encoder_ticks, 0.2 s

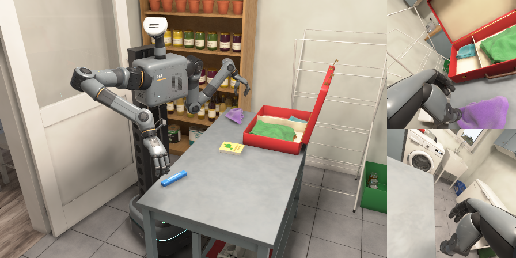R joints 81 101 -101 121 54 -42 69, 564 -383 987, -1 -1 -100, 98 -18 0, 56, tips 16 11 124, 27 83 125, 6 83 124, -16 84 121. L joints -12 2 69 144 22 -107 -3, 157 563 975, -3 -5 -100, -61 -79 6, 43, tips 17 -17 124, 26 -76 125, 6 -77 124, -15 -77 121. Torso joints 674. Base. Camera 1565 -1035 1748, -69 58 -44, 65 76 -2
2967,3195,894,3428,2658,1570,2833,56,16,11,124,27,83,125,6,83,124,-16,84,121,1908,2065,2829,3689,2294,836,2011,43,17,-17,124,26,-76,125,6,-77,124,-15,-77,121,674,0,0,2048

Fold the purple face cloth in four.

2967,3196,894,3428,2658,1570,2833,56,16,10,124,27,82,125,6,84,124,-16,83,121,1905,2067,2831,3685,2312,839,1995,43,17,-17,124,26,-76,125,6,-76,124,-15,-77,121,674,0,0,2048
